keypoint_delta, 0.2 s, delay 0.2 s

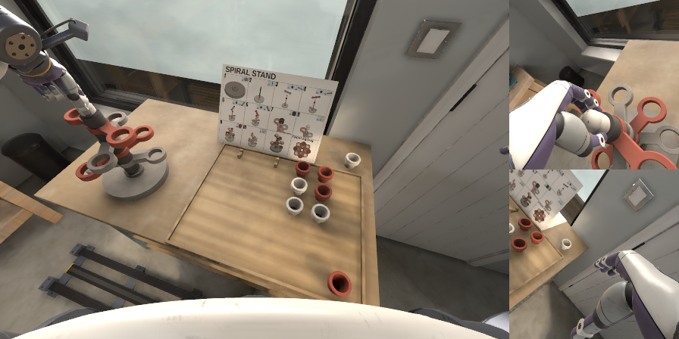R 450 244 179, 0 100 0, 0 0 100, 96, tips 15 -12 123, 21 106 124, 4 106 125, -13 107 122, -28 104 102. L -438 293 433, 3 100 2, 66 0 -75, 27, tips 14 -25 124, 24 -67 125, 5 -66 124, -10 -43 56, -22 -42 50. Base. Head 0 52. Camera 593, 0 79 62, 100 0 0

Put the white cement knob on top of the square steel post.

R500500500 L501501501466501491532500505t500500500i500500500m500501500r500500500l500500500 B500500500
